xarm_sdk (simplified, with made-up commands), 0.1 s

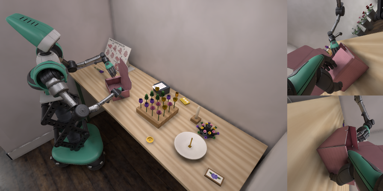R 509 -126 21, 57 11 -81, -10 99 7, 22, tips 15 28 124, 21 65 125, 4 65 125, -13 65 122, -28 67 109. L 493 130 103, 27 -37 -89, 10 93 -35, 50, tips 15 -14 124, 21 -79 125, 3 -80 126, -13 -80 121, -27 -82 110. Base. Camera 201 -1302 1026, 31 70 -64, 91 -41 -1
right.set_servo_cartesian([508.6, -126.1, 21.0, 175.3, 35.2, -176.7])
right.set_gripper_position(196)
right.move_thumb(14.9, 28.2, 124.4)
right.move_index(21.4, 65.1, 125.0)
right.move_middle(3.6, 65.4, 124.9)
right.move_ring(-13.0, 65.4, 121.7)
right.move_little(-27.8, 67.5, 109.4)
left.set_servo_cartesian([493.1, 130.0, 102.8, -158.5, 16.7, -179.8])
left.set_gripper_position(441)
left.move_thumb(15.3, -14.3, 124.3)
left.move_index(20.9, -78.5, 125.1)
left.move_middle(3.4, -79.5, 125.5)
left.move_ring(-12.6, -79.8, 121.2)
left.move_little(-27.0, -81.7, 109.6)
base.move(0.0, 0.0, 0.0)

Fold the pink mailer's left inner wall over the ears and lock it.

right.set_servo_cartesian([508.8, -126.5, 10.9, 175.5, 36.6, -176.3])
right.set_gripper_position(184)
right.move_thumb(14.3, 29.7, 124.5)
right.move_index(21.0, 64.8, 124.9)
right.move_middle(4.1, 65.1, 124.8)
right.move_little(-27.9, 67.5, 109.3)
left.set_servo_cartesian([498.3, 107.5, 88.9, -155.3, 17.6, -179.9])
left.set_gripper_position(450)
left.move_thumb(14.6, -13.8, 124.5)
left.move_index(20.9, -81.2, 126.1)
left.move_middle(3.5, -79.5, 125.6)
left.move_ring(-12.6, -79.7, 121.3)
left.move_little(-27.0, -81.8, 109.5)
